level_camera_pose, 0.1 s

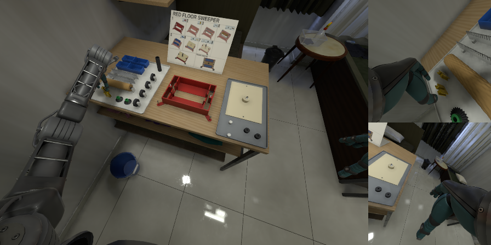R 475 365 86, 0 100 -1, 58 1 82, 96, tips 15 -12 123, 21 106 124, 4 106 125, -13 107 122. L -472 525 517, -8 97 -23, 94 0 -34, 28, tips 15 -17 124, 15 -76 125, 6 -44 74, -10 -40 66. Base. Head 19 61. Camera 1444, 0 88 48, 100 0 0
R619591271500600499558501582096t500500500i500500500m500500500r500500500 L382631379492597477594500466028t500500500i500500500m500500500r500500500 B500500500 E500500

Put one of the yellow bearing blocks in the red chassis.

R620592270500600499558501581096 L381634380491597478595501467028m500501500
